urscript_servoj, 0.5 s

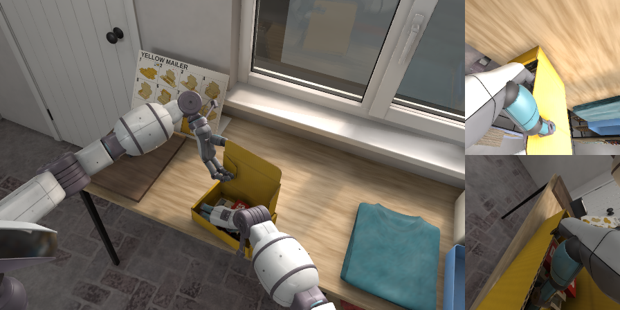R joints 82 50 -73 104 74 -42 -49, 719 -117 764, 40 -1 -92, 3 100 0, 119, tips 19 -35 138, 28 155 134, 5 147 140. L joints 92 17 -52 60 103 -95 126, 826 -78 957, -22 -97 -9, 32 -16 93, 74, tips 24 -10 153, 28 -104 154, 6 -104 154. Torso joints 420. Base. Camera 101 -394 1895, 61 27 -75, 43 -90 3
servoj([1.4393, 0.8691, -1.2732, 1.8125, 1.2942, -0.7340, -0.8474]) # right
rq_move(0) # right
set_thumb([0.019, -0.035, 0.138]) # right
set_index([0.028, 0.155, 0.134]) # right
set_middle([0.005, 0.147, 0.140]) # right
servoj([1.6108, 0.2897, -0.9008, 1.0406, 1.8032, -1.6555, 2.2029]) # left
rq_move(96) # left
set_thumb([0.024, -0.010, 0.153]) # left
set_index([0.028, -0.104, 0.154]) # left
set_middle([0.006, -0.104, 0.154]) # left
set_torso([0.420])
set_base([0.000, 0.000, 0.0000])

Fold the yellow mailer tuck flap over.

servoj([1.4269, 0.8639, -1.2817, 1.8091, 1.2703, -0.7122, -0.8639]) # right
set_thumb([0.021, -0.029, 0.142]) # right
set_index([0.029, 0.152, 0.136]) # right
set_middle([0.006, 0.151, 0.139]) # right
servoj([1.6489, 0.3513, -0.9346, 1.2455, 1.6818, -1.6121, 2.2821]) # left
rq_move(106) # left
set_thumb([0.020, -0.014, 0.153]) # left
set_index([0.032, -0.103, 0.155]) # left
